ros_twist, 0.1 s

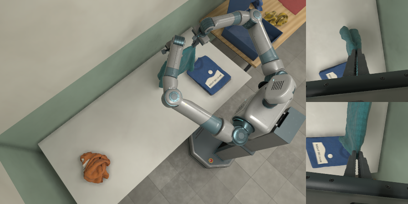R 661 -160 1237, 20 -5 -98, 95 -24 20, 7. L 717 55 1237, 20 -5 -98, 95 -24 21, 5. Base. Camera 292 701 2425, 23 -25 -94, -75 -67 -1

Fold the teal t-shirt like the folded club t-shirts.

right_twist: {linear: {x: -0.003, y: -0.002, z: 0.001}, angular: {x: 0.00, y: 0.00, z: 0.00}}
right_gripper: {position: 0.007}
left_twist: {linear: {x: -0.003, y: -0.002, z: 0.002}, angular: {x: 0.00, y: 0.00, z: 0.00}}
left_gripper: {position: 0.000}
cmd_vel: {linear: {x: -0.147, y: -0.284}, angular: {z: 0.14}}
